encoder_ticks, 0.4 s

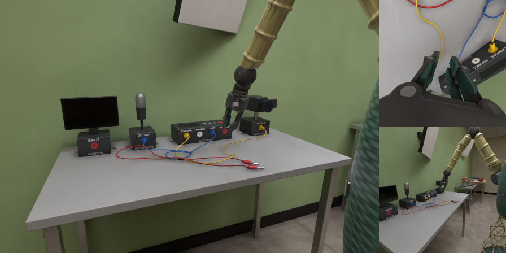R joints 154 10 -18 122 -4 -12 70, 650 -443 118, 29 -12 -95, 96 7 29, 26. Torso joints 546. Base. Camera 209 443 372, 58 -77 -26, -80 -60 0
3797,2162,1839,3436,2007,1914,2840,26,546,0,0,2048

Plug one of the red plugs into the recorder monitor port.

3839,2110,1832,3527,2194,1934,3027,26,546,0,0,2048
